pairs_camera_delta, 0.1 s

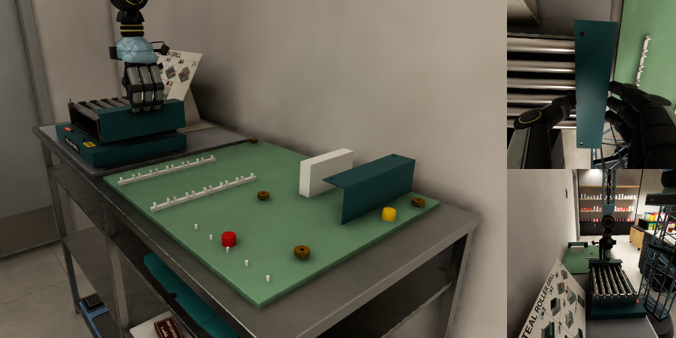R -316 -184 1089, 0 94 35, 62 27 -74, 51, tips 0 -38 176, 30 36 178, 0 36 178, -30 37 178. Base. Camera 384, 0 -93 -36

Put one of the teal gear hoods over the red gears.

position x=-2 y=+5 z=+5 rotation rx=-0.4 ry=+0.1 rz=-0.3 grip=-15 thumb thumb_x=+0 thumb_y=+10 thumb_z=-2 index index_x=+0 index_y=-6 index_z=-1 middle middle_x=+0 middle_y=-6 middle_z=-1 ring ring_x=+0 ring_y=-5 ring_z=-1
